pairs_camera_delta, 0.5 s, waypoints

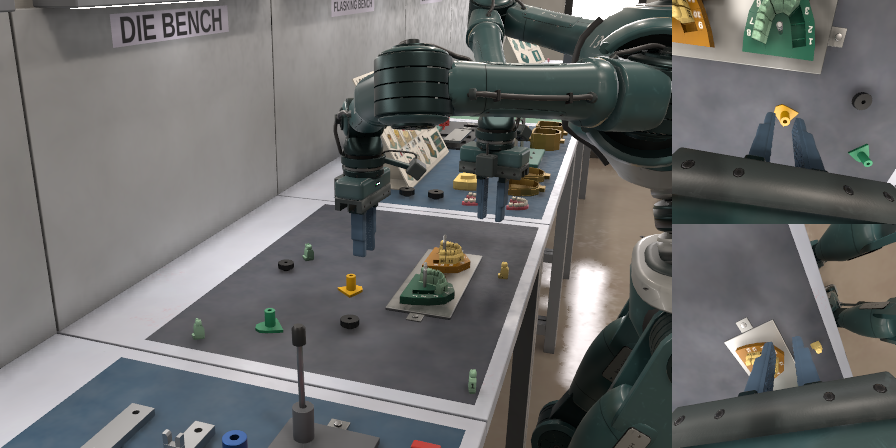R 276 -20 1271, 2 94 33, 84 17 -52, 22. L 45 35 1156, 2 95 32, -46 29 -84, 22. Base. Camera 1355, -1 -95 -33

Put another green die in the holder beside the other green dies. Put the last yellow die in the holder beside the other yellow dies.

R: position x=+11 y=+55 z=-57 rotation rx=-0.1 ry=-13.2 rz=-4.2 | L: position x=-134 y=+38 z=-75 rotation rx=+0.5 ry=+19.1 rz=+7.1 | base forward=+0 left=+0 turn_left=+0.0
